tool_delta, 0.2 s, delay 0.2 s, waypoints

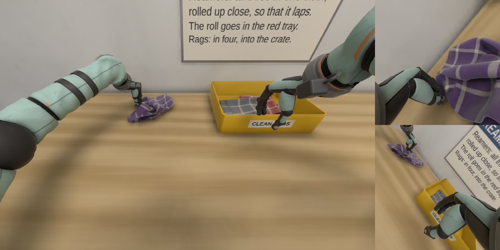R 189 192 255, 0 100 2, -17 -2 99, 40, tips 13 13 104, 18 65 105, 4 66 106. L -212 308 519, 0 100 2, -9 2 -100, 0, tips 10 -32 105, 18 -38 104, 4 -40 105. Base. Head 0 18. Camera 321, 0 64 76, 100 0 0

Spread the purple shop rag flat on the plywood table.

R500501500500500500499t500500500 L500500480500500498501t506471486i498515491m500510494 B500501500 E500500
